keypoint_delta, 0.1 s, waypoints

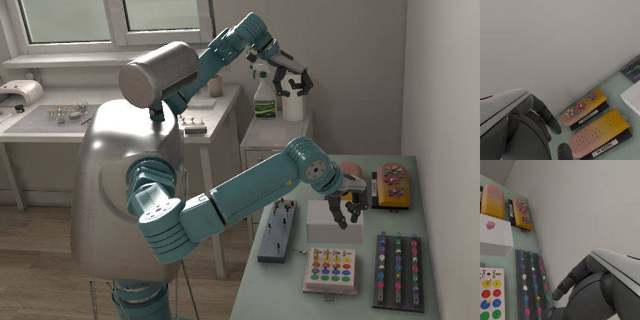R 168 664 992, 5 100 3, 84 -6 55, 5, tips 15 33 124, 16 61 126, 6 44 74. L 98 567 1478, 0 100 0, -100 0 4, 8, tips 18 -31 106, 18 -63 108, 6 -43 74. Base. Camera 879, -4 45 89, 100 9 0

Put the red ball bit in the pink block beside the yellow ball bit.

R500500501504501501497501497t500500500i500500500m500500500 L496536481497500508504500494i501500500m500500499 B500499500
